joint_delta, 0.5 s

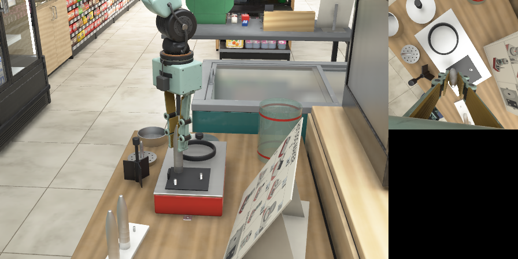R joints 59 38 110 0 32 163, 404 -616 173, 0 1 -100, -67 -74 0, 26. Torso joints 151. Camera -834 -767 774, 91 8 -41, 8 -100 -1

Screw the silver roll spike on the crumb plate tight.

R500499503500494466515
